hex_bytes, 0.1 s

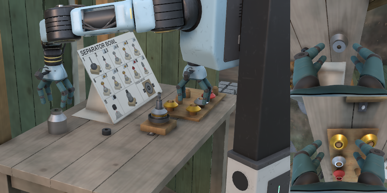R 186 574 1611, 0 100 0, -89 0 46, 80, tips 18 -48 131, 19 48 131, -19 48 131, -19 -48 131. L -309 536 1478, 1 100 0, -89 1 46, 66, tips 19 41 131, 19 -41 131, -19 -41 131, -19 41 131. Base. Camera 640, 0 33 94, 100 0 0

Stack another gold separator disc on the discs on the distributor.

7F88018868008008006AE80189C80080076E80180076E801800898804800800800800800800665800800800800800800800800800800800800800800800
